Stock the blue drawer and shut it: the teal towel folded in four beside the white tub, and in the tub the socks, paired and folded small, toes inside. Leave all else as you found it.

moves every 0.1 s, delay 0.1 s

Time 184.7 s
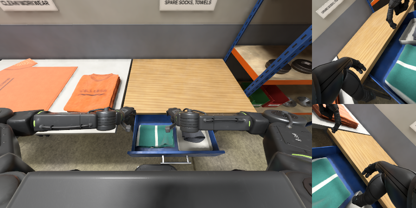C555 R522628316500600501473499596057t512504604i520574605m505574605r492534555l482533550e604580287 L466628318501600502468503405057t513495604i520426606m505425606r492465554l482467550e388567281 E500555

R492540500497508500500e481513508 L532540496496492501500e539534522
R494544501496508500500e483518502 L523545499496492501500e533531513
R495545502496506500500e484519499 L516546502496494501500
R497544504496505499500 L510544504496495501500
R498542505495503499500 L506541506496497501500
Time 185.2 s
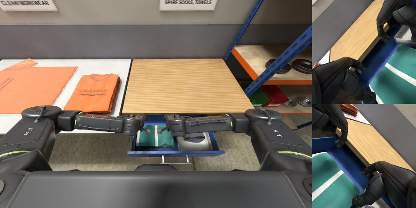C555 R518646316500600495487505599057t512504604i520574605m505574605r492534555l482533550e595585291 L482646316499600495480495402058t513496604i520425605m505425606r492466556l482467550e405581291 E500555

R499537506495501499500 L502537507496499501500
R500524505 L501525505
R500512502499500500500 L500512502499500500500
hold
hold
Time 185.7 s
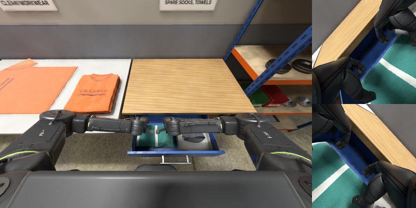C555 R518660318502599489489511599057t512504604i520574605m505574605r492534555l482533550e591590289 L484660318498599490483490402058t513496604i520426605m505425606r492466556l482467550e410587290 E500555

hold
hold
hold
R500499500
R499499500
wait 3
R500500499t500498500i500502500m500502500 L500500500t500502500i500498500m500498500
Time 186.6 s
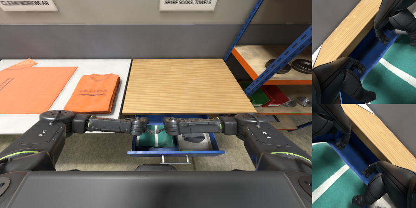C555 R517660319501599490489510599057t512504604i520574605m505574605r492534555l482533550e591590290 L484660318498599490483490402058t513496604i520426605m505425606r492466556l482467550e410587290 E500555

R500505501499500500500 L500505502499500500500
R500511503 L500512505
R500518505498500500500 L500519507498500500500
R500523505497500500500 L500523509497500500500
R501524504 L500524507
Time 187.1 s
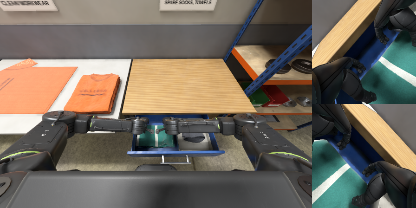C555 R517665320501599488489512599061t512503604i520576605m506576605r492534555l482533550e590591290 L484665320498599488483488402062t513497604i520424605m505423606r492466556l482467550e411588290 E500555

R500522502 L500522504
R500516500 L499517501
R500510499 L499510499
R500505499 L500506499
R500503499 L499505498
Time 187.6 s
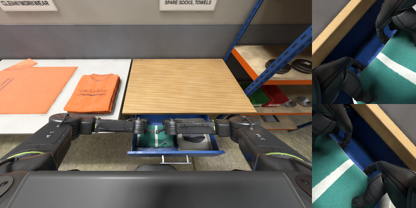C555 R517672321501599486489514598061t512502604i520576605m506576605r492534555l482533550e587595289 L484672322498599486483486402063t513498604i520424605m505423605r492466556l482467550e414592290 E500555

R500503499
Rt501504500i500497500m500497500 L499504498t500495500i500502500m500503500
R501503498t501509500i500491500m500492500 L499503498t500490500i500508500m500509500
R501503497t501513500i500488500m500488500 L499503497t500486500i500512500m500512500
R501502496t500514500i500488500m500488500 L499503496t500486500i500512500m500512500
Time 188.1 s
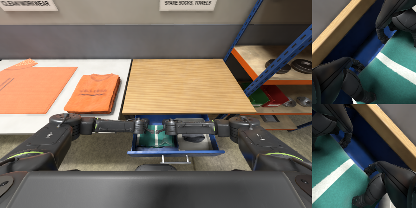C555 R517673321501599486489514598055t512504604i520571605m505572605r492534555l482533550e587595289 L484673322498599487483487402056t513496604i520426605m505429605r492466556l482467550e414592290 E500555

R501502496t500513500i500488500m500488500 L498503496t500487500i500512500m500512500
R501502497t500499500i500488500m500488500 L498502496t500501500i500512500m500512500
R501502497i500488500m500488500 Li500512500m500512500
R501503496t501504500i500497500m500498500 L499503496t501499500i500508500m500505500
Rt501516498i499496498m500497498r500500498l500500499 L499503495t501487500i499503499m500502499r500500499l500500499
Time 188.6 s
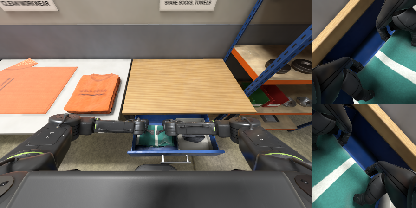C555 R517673320501599486489514598034t512508604i520555606m505555605r492534555l482533550e587595288 L484673321498599486483486403034t512491604i520444606m505445605r492466556l482467550e414592290 E500555

R501502495t502526496i499493497m500494497l501500498 Lt502477497i499506497m500505497r500500497l500500498
R501502496t502527494i499490496m499492496r500500497 L498503495t502472494i498509496m500509495l501500498
R501503497t502523495i499492498m499493498l501500498 L498503497t503474494m500509496l501500498
R501503497t502517496i499492498m500494498r500500498l500500498 L499503497i499507498m500508497r500500498l501499498
R501503496m500493498r500500498l500500498 L499503497i499506499r500500498l500500498
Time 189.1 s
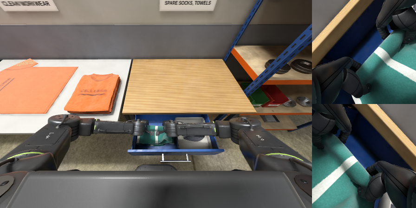C555 R517673319501599486489514598011t512526602i520549603m505549602r492534553l482533548e588595288 L483673320498599486483486403013t513477603i519452603m505451603r492466553l482467548e413592290 E500555

Rt503515496i499491498m500492498r500500498l500500498 Lt502483496m499508498r500500498l500500498
R502504495t503516495i498490497m499491497r500500498 L499503496t502483495i499508498m499509497r500500498l500500498
R502503495m499491497r500500498l500500498 L499503496t502482495i499509498m499510497r500500498
R502503495t503517494i498489496m499490496r500501498 L499503495t502482494m500511496r500500498l500500498
R502503495m500490497l500501498 L499503495t502481494i499509497l500499498
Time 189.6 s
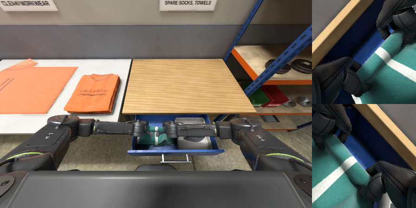C555 R517672318501599486489514598008t512527603i519548604m505548604r492534550l482533545e588596287 L483672319498599486483486402011t513475603i519452604m505452604r492466550l482466545e413593289 E500555

R502503495t503518494r500501499 L498503495i499510496m500511495r499499498
Ri498489496r500501499 Lt502480493
R501503495t502519493m499490495l500501499 L498503496m499511495
Rt502520493i497488496 L498503496t502479493r500499499
R501503495r500501499 L498503495
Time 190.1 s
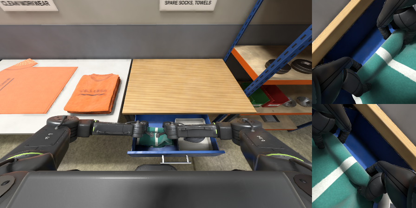C555 R517672317501599486489514598008t513526603i521546605m506547604r492535548l482535543e589596287 L483672318498599486483486402010t513476603i520453604m506453605r491466548l482465543e412593288 E500555

R502503495 L498503495
R502503496m499489496 Li498510497m498512495r500499500
hold
Ri498488495m500489495 Li498511496
Rt503522492 Lt502478493i498511496
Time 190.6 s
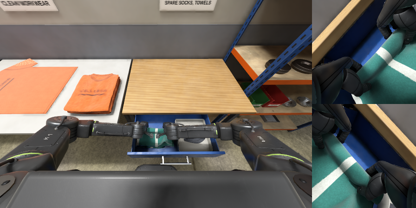C555 R517672316501599486489514598007t512526604i520546605m504546605r492536547l482535543e589596286 L483672317498599486483486402010t513476604i520453605m504453605r492465547l482465543e412593288 E500555

hold
Rm498489495
Lt502477492i497511496m501512494
hold
R501497496500501500500m499489494 L499498496
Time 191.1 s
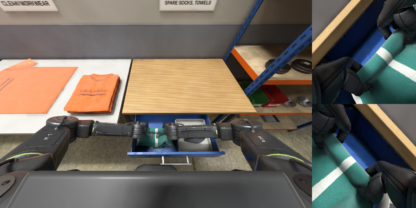C555 R518672315501599486489514598007t513526604i522545605m505545605r492536547l482535543e589596286 L483672317498599486483486402010t513476604i520454605m505454605r492464547l482465543e412593288 E500555

R501486493i496489496 L500488491t501476491i498512495m496512494
R501476489500502499500 L501478486
R501470487t502522492i495488495 L501470483500500501500
R501467483499502499500t502523492 L501467481499500501500
R501467480498502500500e507489504 L501467478497501501500e493489504
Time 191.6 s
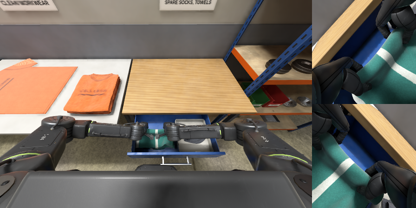C555 R518664312501599486491514599006t513526604i520545605m507544605r492536547l482535543e591595286 L483664312498599486483486402009t514476604i521455605m502455605r492464547l482465543e410591287 E500555

R499467477496503500500i498487495e501472523 L501468476496501501500e493489504
R499469474496503500500m498489495e490450544 L500469474496502501500e494489504
R499470472495503499500i498486495e479437553 L500470472496502501500e495488506
R502472471495503499500t502524491e473435550 L501472470495503501500e502476519
R503475469495504498500i498486494m497489494e468441541 L501474469496503501500e510462532
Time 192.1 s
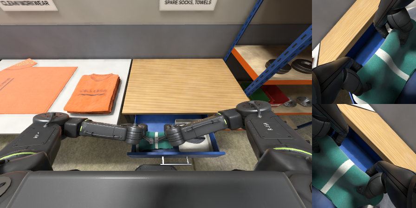C555 R517652302500598482494518598005t513526604i519544606m507543605r492536547l482535543e590581297 L484652302497598482481482403009t514477604i521456605m502456605r492464547l482465543e406587288 E500555

R503477468495504498500t503526490e464448533 L501477467496503501500e518454539
R503481471496503498500i499486494m498489494e464457525 L500481470496503502500e522456536
R502485476497502499500e469466518 L499485475e521464528
R502490483e477477511 L499490483e517475519
R501495489498501499500 L499494490
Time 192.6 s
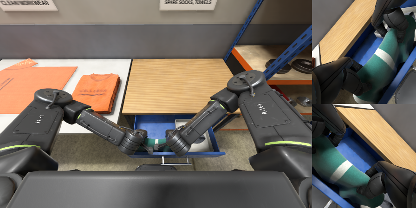C555 R518642289500597477499523597005t513525605i519543606m507542605r492536547l482535543e577560310 L484642289495597478478477405009t514477605i521456605m502456605r492464547l482465543e413571301 E500555

hold
L500499498
hold
L500500499499500500500
hold
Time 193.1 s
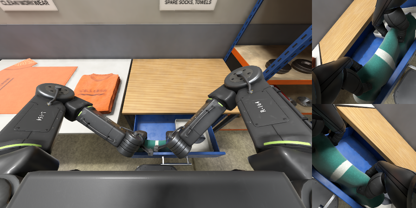C555 R518641287500597475500525597005t513525605i519543606m507542605r492536547l482535543e573557312 L484641287494597477478476406009t514477605i521456605m502456605r492464547l482465543e415568304 E500555

hold
hold
hold
hold
hold
R500510499501500500500 L500511498500501500500
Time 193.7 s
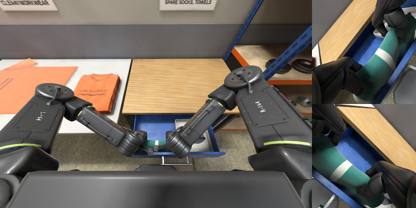C555 R518641287500597475500525597005t513525605i519543606m507542605r492536547l482535543e573557312 L484641287494597476478475406009t514477605i521456605m502456605r492464547l482465543e415568303 E500555

R500521499 L501522498501501500500
R500530498502500500500e494522497 L501529498e505517496
R500530500e494521497 L500529500502500499500e505516495
R500522510502499501500e498509498 L500521510e502507498
R500512521e503497500 L500512521e499498500
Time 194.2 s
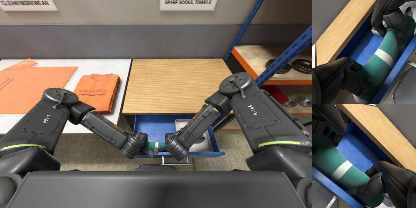C555 R518650287500597477500523597005t513525605i519543606m507542605r492536547l482535543e571564311 L484650287494597477477476406009t514477605i521456605m502456605r492464547l482465543e416573302 E500555

R500505529502499500500e506489501 L501505530502499500500e497491503
R500503533502499500500e505488501 L500503533e498490503
R500506532503498500500e504492501 L500506532503499499500e499493502
R500509531504497500500 L500510531504498499500e500498501
R500514529506497501500e508510496 L500514529506498498500e502504499
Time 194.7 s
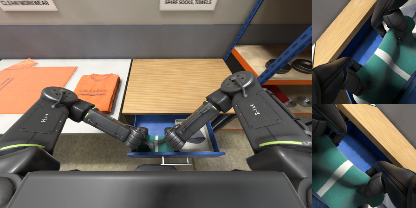C555 R518654299501598479498521598005t513525605i519543606m507542605r492536547l482535543e573562311 L484654299495598479477479405009t514477605i521456605m502456605r492464547l482465543e416571303 E500555

R500518528507497501500m497489494e513522491 L500518527507498498500e503509498
R500522524509496501500e515531487 L500522524508498498500e504514496
R501524520509496501500e512533486 L500524520509497498500e506518495
R501524516509497501500e510533485 L500524516509497498500
R501522512508498501500e508530485 L500522512508497499500t501475491e503522491
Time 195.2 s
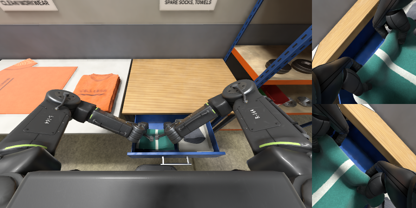C555 R518662311501599489493511599005t513525605i519544606m506543605r492536547l482535543e577570308 L484662311498599489480488403009t514477604i521456605m502456605r492464547l482465543e417575302 E500555

R501515507506499500500e505521489 L500515507506498499500
R501508503 L500507503m502511494
hold
hold
R500500499501500501500
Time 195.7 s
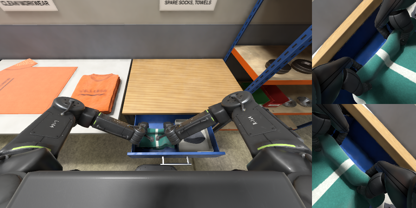C555 R518668315501600496491504599005t513526605i519544606m506543605r492536547l482535543e579578304 L484669315499600496483496402008t514476604i521455605m501456605r492464547l482465543e418581299 E500555

hold
hold
hold
R500496503505501500500e503506496 L499496503505500499500
R500493506509503500500e506512492 L499493507509500498500
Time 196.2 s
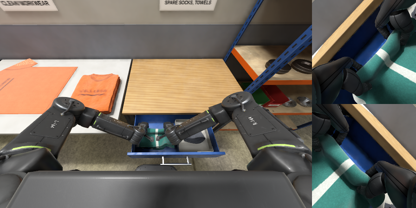C555 R518668315500600497491503600005t513526605i519544606m506543605r492536547l482535543e579578304 L484669315499600497483496402008t514476604i521455605m501456605r492464547l482465543e418581299 E500555

R500492509511504501500 L499491509512500498500
R500492510512504501500 L499492510512500498500e494507493
R500493511513503501500e502511493 L499493512512500498500e493510491
R499495513513503501500e503515490 L499495513512500497500e494511490
R500497514512503500500e505518487 L499497514512500497500e496510491
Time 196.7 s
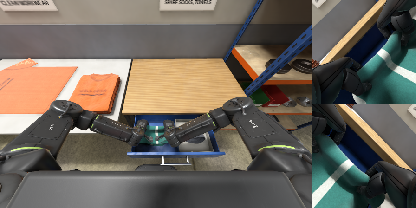C555 R518665320499599513496487599005t513526605i519544606m506543606r492536547l482535543e581582301 L484665320502599513483513402008t514476604i521455605m501456605r492464547l482465543e416583297 E500555

R500499515511503500500e504519486 L500499515512500498500e497512490
R500500515511502500500e503519486 L500499516511500498500e497514489
R501500515511502500500e502518486 L500500515511500498500
R501500510 L499500510
R501500505505501501500
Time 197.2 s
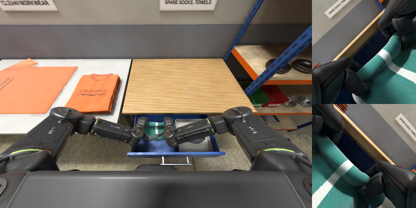C555 R517665327500596527499473596005t513526605i519544606m506543606r492536547l482535543e582590295 L484665327505596527483527405008t513475604i521455606m501455606r492464547l482465543e414587293 E500555

R500499501
R500499499501500500500
L500499499
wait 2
R500501497495498500500 L500501497496499501500
R500503495490496500500 L501502495491499502500
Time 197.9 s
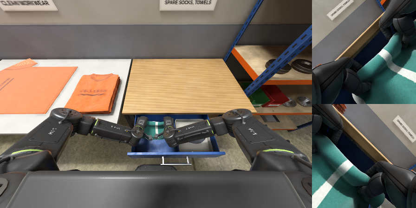C555 R518665328500595531500469595005t513526605i519544606m506543606r492536547l482535543e583591294 L484665328506595530483531406008t513475604i521454606m501455606r492464547l482465543e414588293 E500555

R500504494487494500500 L501503494487500502500
R500504493486493500500 L501504493486500502500
R500505494486493499500 L500504494486500503500
R500505494486493499500 L501505494486500503500
R500505495486492499500e501487508 L501506495486500503500
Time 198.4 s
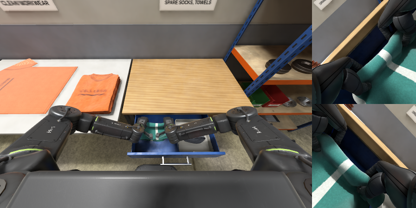C555 R518667325499599514492486599005t513526605i519544606m506543605r492536547l482535543e585588295 L484667325502599514483514402008t513475604i521455605m501456605r492464547l482465543e414586294 E500555

R500506496486492499500 L501506496487500502500
L500504497490500501500
R500502498495497499500
hold
L500499499
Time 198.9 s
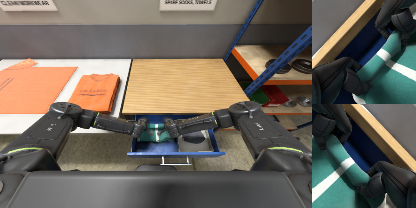C555 R517669324500600498483502598005t514526605i519544606m506542605r492536547l482535543e586584298 L484669324500600497483497401008t513476605i521456605m501456605r492464547l482465543e416584296 E500555

hold
hold
R501494496500503500500 L500494496500501501500
R502487492500505500500 L500487492500503501500e496490504
R502478487500509500500 L501477486500505500500
R502470482500512500500 L501470482500507500500
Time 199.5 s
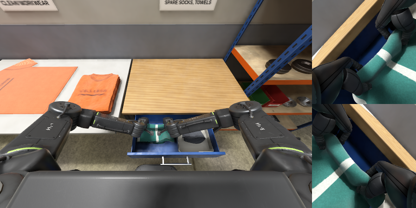C555 R518667323500600497485503599005t514525605i519544606m506542605r492536547l482535543e586583298 L484667323499600497482497402008t514476605i521456605m501456605r492464547l482465543e415583297 E500555

R502466479500515500500e504494501 L501467479500509500500
R498466476500516501500e485472522 L501467477500510500500
R497468475500517500500e450434549 L501468476500510500500
R500470475500518499500e421410556 L500470476501510500500
R505470477501521497500e408408543 L499470475501511500500
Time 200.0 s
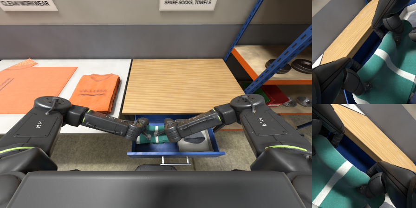C555 R516654314497600497505503600005t513525605i519544606m506543605r492536547l482535543e582574304 L484654314499600498470498405008t515476605i521456605m501457605r492464547l482465543e409576297 E500555

R508468477502522496500e412422523 L500470473501512499500
R507471479502520496500t503526490e429443507 L500473475501510499500
R505477482501516497500e448459500 L501478479501508500500m503510495
R503486488501511498500e468477498 L501486487500505500500
R502493494 L501493494500503500500
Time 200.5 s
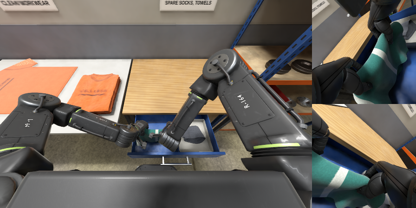C555 R519643304499600500532501595005t511525605i519544606m506543605r492536547l482535543e551545315 L485642304500600500456500410007t516476605i521455605m501457605r492464547l482465543e405570296 E500555

hold
hold
hold
hold
hold
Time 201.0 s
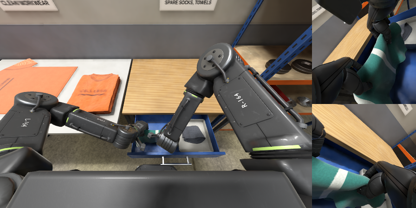C555 R519641303500600500537500593005t511525605i519543606m506543605r492536547l482535543e546542314 L484640303500600500453500412007t516476605i521455605m501457605r492464547l482465543e404569296 E500555

hold
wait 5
R501503491497499501500 L501503491497500502500
R501506483494499503500e511511501 L501507483494500503500
R502509477492498503500e515515502 L502509476492500504500e510506505
R502510475491498504500e519519501 L502510475492500505500e511507505
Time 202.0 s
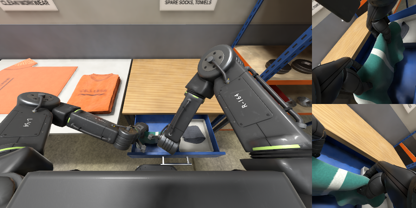C555 R519642299498600496536504593005t511525605i519543606m506543605r492536547l482535543e547543314 L485642299498600496454495412007t516476605i521455605m501457605r492464547l482465543e405570296 E500555

R502510475491498504500e521521501 L501510475491500505500e511505505
R502510477491499503500e523522500 L501510478492500504500
R501508493496499501500e516516499 L501509493496500502500
R501507510501500500500e509505500 L500507510501500500500
R500506523505500498500e502500500 L499506522505500498500
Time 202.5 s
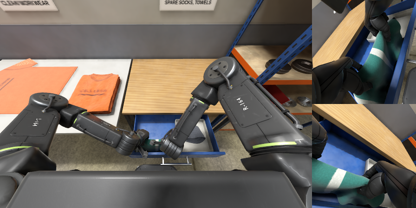C555 R519646292495599485534515593005t511525605i519543606m506543605r492536547l482535543e555552315 L485646292493599486454485412007t516476605i521455605m501457605r492464547l482465543e409573298 E500555

R500506528507500498500e499498500 L499506527507500496500
R500507529508500497500 L499507529507500496500
R501509530508500497500 L499509530507500496500
R501511529507499498500e503509499 L500511530507500497500
R500513528506498499500e509515498 L500513529506499497500
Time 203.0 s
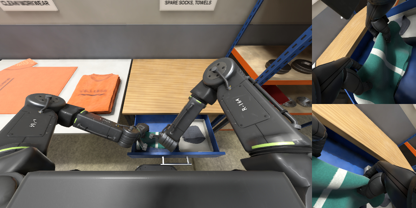C555 R519650305499600495534505594005t511525605i519543606m506543605r492536547l482535543e555553315 L485650304498600495454495411007t516476605i521455605m501457605r492464547l482465543e407573297 E500555

R500516527504497499500e515517498 L500516528504498498500i496512495
R501519525503496500500e518522496 L500519526502496499500t500475491m503510494
R501522522501494500500e518523495 L500522522501495500500
R501524518501492500500e518524494 L500524518501494500500
R501524514501491500500e517525493 L500524515501494500500m503511494
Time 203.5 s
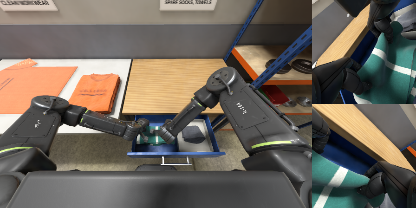C555 R519657315500600499529501596005t511525605i519543606m506543605r492536547l482535543e560560313 L485657315500600499457499410007t516475605i520454606m501457605r492464547l482465543e409575297 E500555

R501524511501490501500e517525492 L500523511501494500500
R501522508501491501500e516524491 L500521508501495500500
R501520505500491501500e515522491 L500519505500495500500i497514495
R501513502e511515493 L500513503
hold
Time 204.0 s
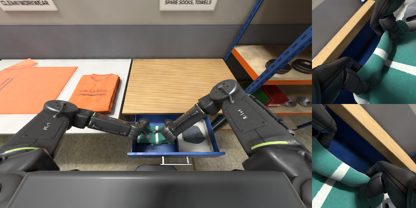C555 R519668320500600499515501599005t512525605i519543606m506543605r492536547l482535543e566570310 L484668320500600499465499406007t515475605i521455606m502456606r492464547l482465543e413581296 E500555

Lt500475490m502512493
hold
R500500499501500500500 Lt500474490
Lm500513493
hold
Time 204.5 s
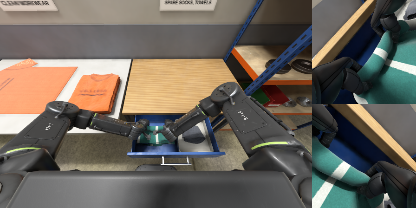C555 R519669320500600500514500599005t512525605i519543606m506543606r492536547l482535543e568572309 L484669320500600500466499406007t516475605i522455606m504456606r492464547l482465543e414582296 E500555

R500499499
Ll500499500
Rt502520493i499491497m499493496r499500501l500500501 Lt498479493i496508497m498507496r500500501l500500501
Rt501506498i502507501m500506499r500499503l501498502 Lt497494498i499496500m499494499r500500503l501502502
Rt500493500i501516500m500516500r500498507l500499504 Lt496506499i499485499m499484499r500501506l501502504
Rt500491499i500518499m499517499r500499504l501498506 Lt497509500i499485500m500483499r500501504l500501506
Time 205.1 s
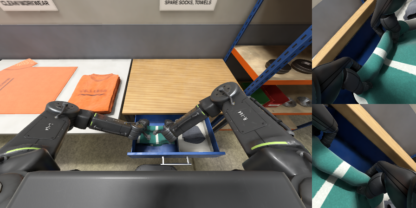C555 R519669320500600500514500599009t512525605i520546607m506547605r492535549l482534544e568572309 L484669320500600500466499406011t516475605i521452607m505452606r492465549l482466544e414582296 E500555

Rt500489500i499516497m499516499 Lt497511500i498485498m500485499
Rt500494500i500508498m499508500r500500502 Lt499507500i499492499m500492500r500500502l500500503
Rt500498500m500502500 Lt499502500i500498499m500498500
Ri500499500l500500501
Rr500500502 Lt500499500m500502500r500500501
hold
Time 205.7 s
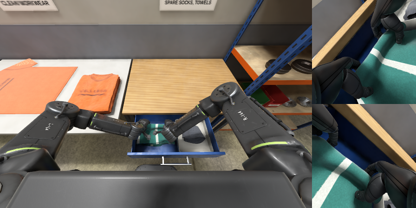C555 R519669320500600500514500599035t512516604i520563605m505563605r492534554l482533550e568572309 L484669320500600499466499406036t512485605i520437605m505437605r492465554l482467550e414582296 E500555

Ri500501500
Rt501505500i500499501m500498500 Lr500501501
R500494500t501511498i500496500m500496499r500500497l500500498e506500499 L501494499
R500486499t501514497i499493499m500494498l501500498e513499498 L500486499
R501474499500499500500t500496501i500501500m500501501r500500501l500500501 L500474499501500500500
R502464499500497500500r500500502l500500501 L499463499e489479504
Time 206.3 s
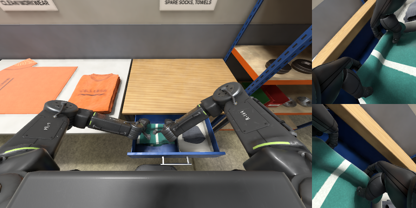C555 R519667320500600500514500599022t513525603i520559605m505560604r492534553l482533549e570572309 L485667320500600499466499406035t512484604i520437605m505438605r492466555l482467550e413581296 E500555

R504455499501494500500t499490502 L497454498502501499500e485473503
R507450499502490500500 L494449498503503499500e481469501
R512446499503485500500 L490445497504504498500e477467497
R516444499504481500500t500504500i500498500m500498500e539453492 L487442497505505498500t500502500i500498500m500497500
R522446499504479500500t500507500i500495500m500494500e555463479 L481442498505505498500t500503500
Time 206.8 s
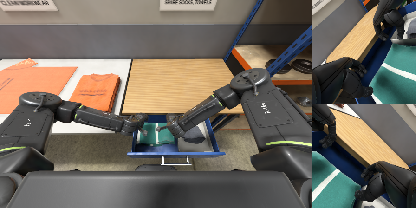C555 R521648320500600502503498600034t513516605i520563605m505562606r492534555l482533550e578558310 L483648320501600503464503407035t512484604i520437605m505438605r492466555l482467550e406570297 E500555

R529450499504479500500i500495500e570474464 L474445499504505498500i500498500
R538458500503480501500t500506500i500495500m500494500e578486448 L464452500503504498500
R547467501503482501500t500505500i500495500m500494500e579494434 L455460501503504499500
R553477501503485501500t500504500i500495500m500494500e574501423 L447468502502504500500
R559483502502487501500t500505500i500495500m500494500e564505415 L441472502
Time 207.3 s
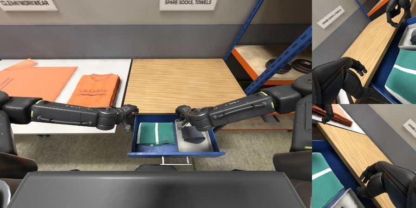C555 R534628321498600506473493596018t513524605i520556605m505555606r492534555l482533550e607547294 L470626320504599509458510410040t512487604i520435605m505435605r492466555l482467550e389554285 E500555

R562487502502488501500t500505500i500495500m500494500e551507412 L438475503500503500500e463488426
R564489502502489501500t500505500i500495500m500494500e538507415 L437477504e471498424
R556491502502491500500t500506500i500494500m500494500e524507430 L444480504500502499500
R545492502502493500500t500506500i500494500m500495500 L455484503
R529495502t500506500i500494500 L472489502
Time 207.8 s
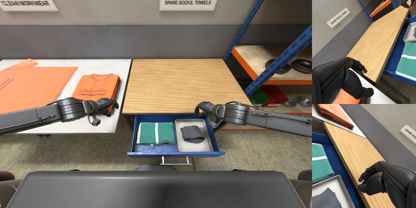C555 R562622323495600509456490589001t513532605i520547606m505545606r492534555l482533550e628550259 L442614322505599510454511412040t512487604i520435605m505435605r492466555l482467550e374549256 E500555

R515497501501498500500t500504499i500497499m500497499
Rt500509497i499495498m500495497r500500499l500500499 L495498500
Rr500500497l500500498
R500500499t500505498i499498499m500497498l501500498
Rl501500498
